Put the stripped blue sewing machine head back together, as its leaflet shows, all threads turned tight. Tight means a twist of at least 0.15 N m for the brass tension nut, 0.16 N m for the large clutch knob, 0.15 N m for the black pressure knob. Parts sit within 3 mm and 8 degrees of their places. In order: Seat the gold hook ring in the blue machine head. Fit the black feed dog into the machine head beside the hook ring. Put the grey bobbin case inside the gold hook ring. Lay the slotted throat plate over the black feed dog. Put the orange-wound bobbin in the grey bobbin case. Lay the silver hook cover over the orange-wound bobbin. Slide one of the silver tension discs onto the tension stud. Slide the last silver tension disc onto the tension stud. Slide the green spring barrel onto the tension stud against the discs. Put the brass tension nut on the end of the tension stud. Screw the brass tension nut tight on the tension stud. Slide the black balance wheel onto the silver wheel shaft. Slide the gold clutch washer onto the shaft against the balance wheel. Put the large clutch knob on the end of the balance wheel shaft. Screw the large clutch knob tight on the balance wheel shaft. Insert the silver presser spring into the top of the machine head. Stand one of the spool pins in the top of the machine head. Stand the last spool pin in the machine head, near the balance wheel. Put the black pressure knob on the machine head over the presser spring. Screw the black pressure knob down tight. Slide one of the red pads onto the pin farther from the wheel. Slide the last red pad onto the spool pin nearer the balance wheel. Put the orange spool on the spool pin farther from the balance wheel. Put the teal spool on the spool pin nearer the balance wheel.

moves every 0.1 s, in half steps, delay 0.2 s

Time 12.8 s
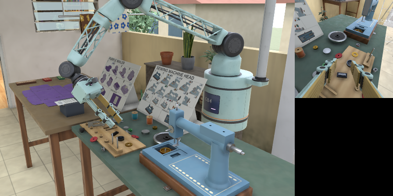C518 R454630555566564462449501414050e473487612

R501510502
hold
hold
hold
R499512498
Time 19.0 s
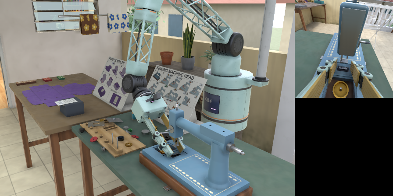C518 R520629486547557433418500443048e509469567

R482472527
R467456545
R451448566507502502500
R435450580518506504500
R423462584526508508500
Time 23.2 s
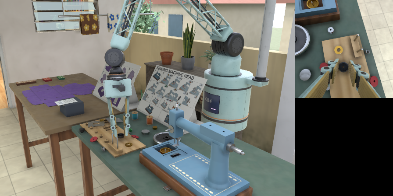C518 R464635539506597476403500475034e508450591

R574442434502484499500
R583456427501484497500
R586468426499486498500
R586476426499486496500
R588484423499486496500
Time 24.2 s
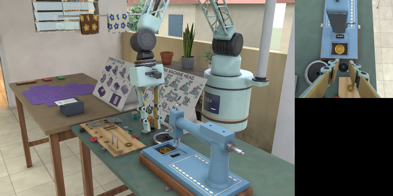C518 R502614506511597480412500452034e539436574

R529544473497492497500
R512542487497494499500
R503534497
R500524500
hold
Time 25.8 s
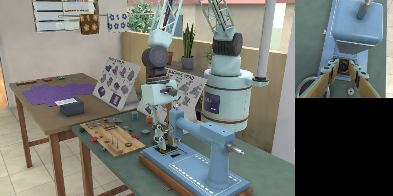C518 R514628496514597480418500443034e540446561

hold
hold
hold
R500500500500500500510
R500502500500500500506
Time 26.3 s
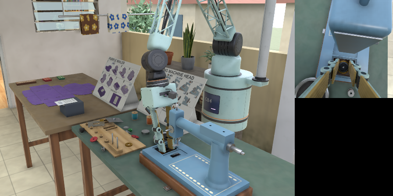C518 R514631496514597479417500444034e539447561

hold
R500500500
R500496500
R500486500
R500474500501498502500
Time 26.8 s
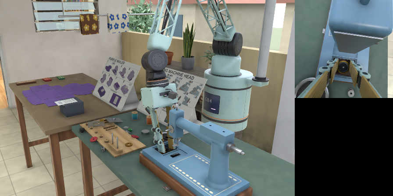C518 R514631496514597479417500444041e539447560

R499460503502486506500
R498454505501472510500
R491456510501458515500
R484462516502448518500
R478468522507442521500
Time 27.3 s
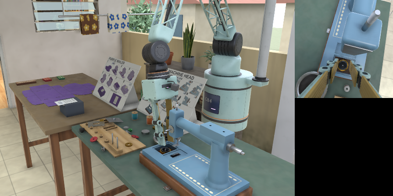C518 R514622496512598481426496432041e542442564

R474472528510440522500
R469476532510440522500
R468480535511440519500
R464484538515440520500
R461486541517440519500
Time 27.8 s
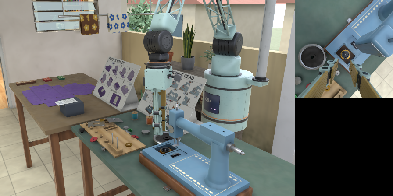C518 R508615502502599488468490406041e547435568

R460488543517442519500
R458490544517442519500
R459492546521442518500
R458494549522442516500
R455496547524442515500
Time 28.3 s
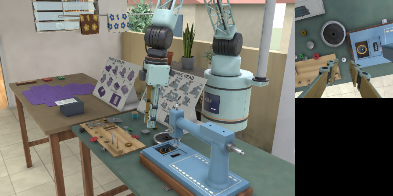C518 R497611514488599499529502404041e549432571

R454496550524442515500
R454498550526442514500
R454500552528442514500
R454500550527442512500
R453500552529444511500
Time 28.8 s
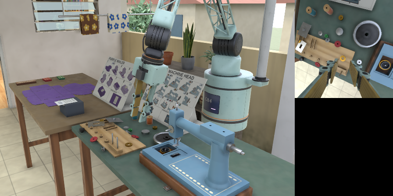C518 R485610527475597508572524435041e548431573

R451502555531444510500
R453506552531444510500
R453506552532444508500
R453508554534444505500
R451510555534446505500
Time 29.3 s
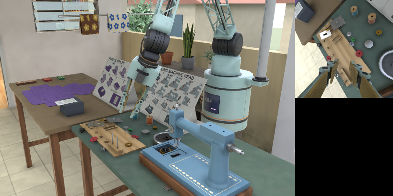C518 R472610540462591515591540488041e545432575

R451510555534446505500
R453512554533446503500
R453514554533446503500
R453516554535446503500
R455516554534446501500
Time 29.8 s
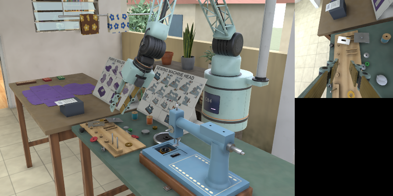C518 R461612553452586519583537540041e538435577

R455518554534446499500
R455522554535446498500
R456524551535446498500
R458526550534446499500
R463528551533446497500
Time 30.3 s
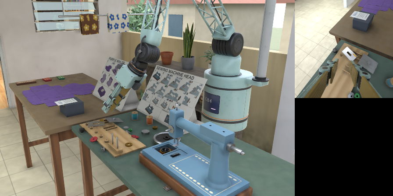C518 R447617568444581517547514587041e528439581

R464534549532446495500
R468536543530448496500
R475536538528452496500
R484534527522462497500
R489526518516470497500
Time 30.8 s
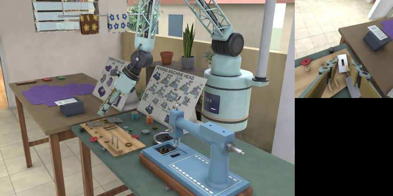C518 R438626580440579512499485599041e516444588

R497520510512478498500
R498516507508484497500
R499510503504492499500
R501502502
hold
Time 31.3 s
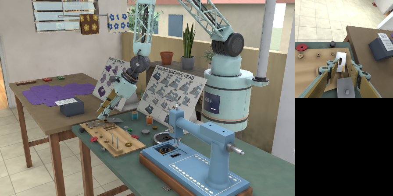C518 R436632584439579508476473593041e509449591

hold
R497506503500502500476
R495516504
R496522506
R498524507
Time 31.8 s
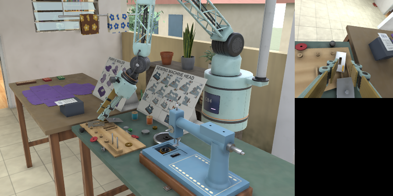C518 R436633584439579508477472593039e508450591

R500520506
R499516503
hold
hold
R501500502
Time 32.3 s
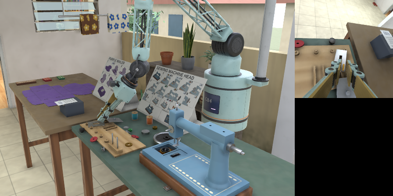C518 R435638585439579508477472593016e505455590

hold
R500500500500500500484
hold
hold
hold
hold
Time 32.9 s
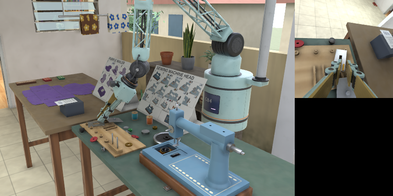C518 R435638586439579508477472593017e504455590

hold
R500498500
R500488500
R501472502
R506446504
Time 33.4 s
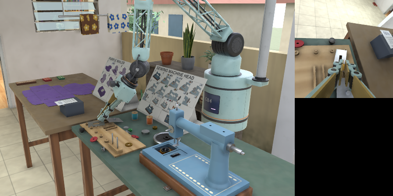C518 R435637586439579508477472593005e505455590

R517428511
R545426531
R570436550
R584452558
R584466558
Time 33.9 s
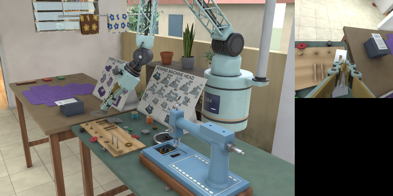C518 R442622590439579508477473593005e513442596

R570476550
R556480540
R537486527
R523492517
R509498507
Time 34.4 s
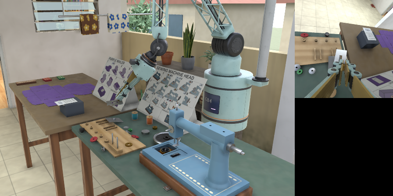C518 R460613602439579507476473593005e523430603

hold
hold
R500500500
hold
B500504500
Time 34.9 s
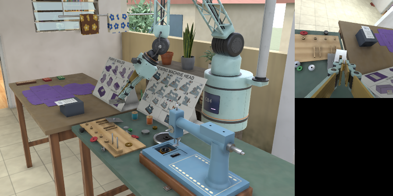C518 R462613604439579509477472593005e525429604

B500512500
B500521500
B500530500
B500538500
B500545500
B500551500
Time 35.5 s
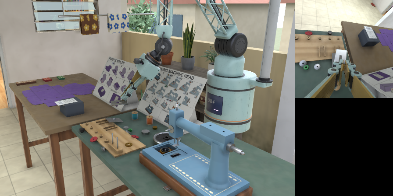C518 R465613599440579508477473593005e529428598

B500556500
B501561500
B501564501
B500567501
B500568500
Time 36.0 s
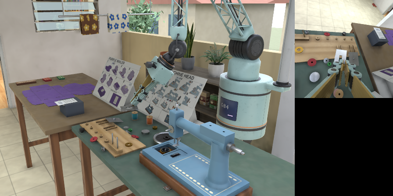C518 R482613575439579508477472593005e545429575

B500568500
B500566500
B500564500
B500561500
B501556500
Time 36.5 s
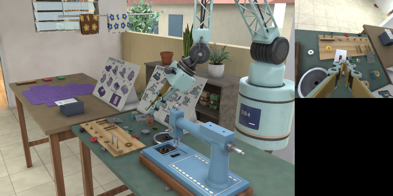C518 R502613545439579509477472593005e565429545

B501550501
B500544500
B500537500
B500529500
B500520500
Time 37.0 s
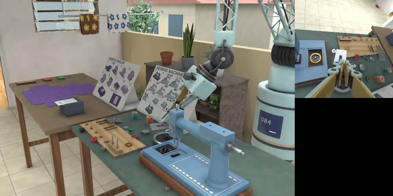C518 R517613523439579509477472593005e581429521

hold
hold
hold
R500498500497498499500
hold
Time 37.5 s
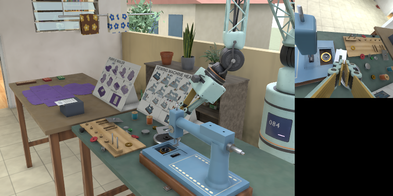C518 R523613514439579509477472593005e586429514

R502500499500500500500
hold
R500500500
hold
hold
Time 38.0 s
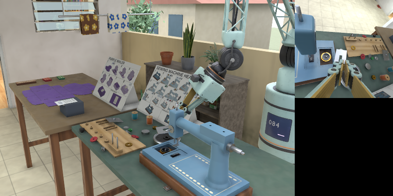C518 R523613514440579508476473593005e586428515

R500498500497506499500
R498496501492514496500
R491490499489526491500
R484484497483534487500
R483480493483536487500
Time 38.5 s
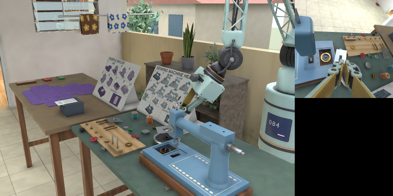C518 R523613514440580509479474594005e587428515

R480480492483534489500
R480480490487530492500
R480482492489528493500
R482484491489526493500
R482484491490526495500
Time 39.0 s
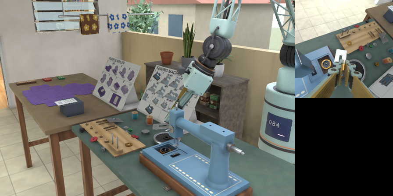C518 R518608513453587514509489599005e591423520

R482484489492526494500
R482486489492526494500
R481488488494526494500
R480488484492530494500
R481488481492534494500
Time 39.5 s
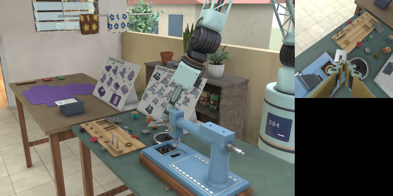C518 R514604510463591517533496594005e592422522

R478488480491538493500
R472490474493546492500
R469492464492554490500
R468498456494560489500
R470502455497562491500
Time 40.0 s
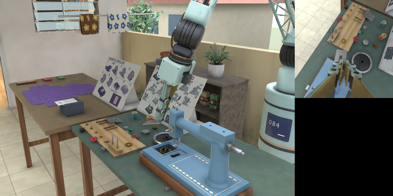C518 R508601505475595521562499578005e588425521

R471510453499562492500
R474514450502562493500
R480520448504562494500
R482526447508562493500
R484534446511562494500
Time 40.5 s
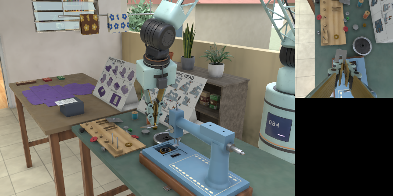C518 R500602493499596527594492532005e575438512

R487540445513562495500
R494544447516562497500
R498548446518560496500
R503552448521560495500
R507552453523560494500
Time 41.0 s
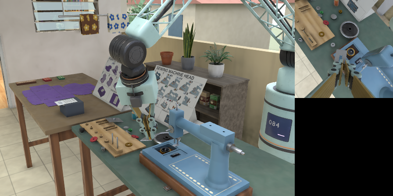C518 R497610478522592531596487474005e560461500

R513550464526556495500
R519544474524550496500
R521534486522542497500
R519520500518532498500
R521510512510520499500
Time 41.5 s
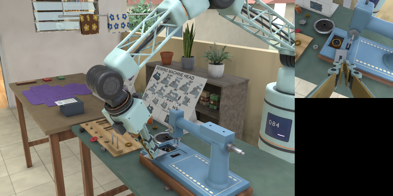C518 R500622466542584534569494428005e549488490

R527504518504508499500
R531502521
R529502522
R529502522
R528500520
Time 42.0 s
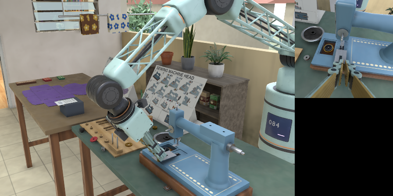C518 R506625468549580534557500418005e548490491

R530500519
R528502520
R525500517
R520500514
R511500509
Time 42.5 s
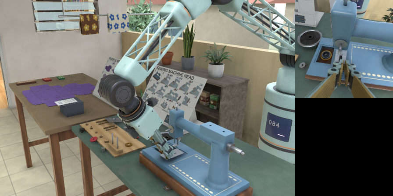C518 R514626474549580534557500418005e551482493

hold
R499498498
R499498498502500499500
R500500500
hold
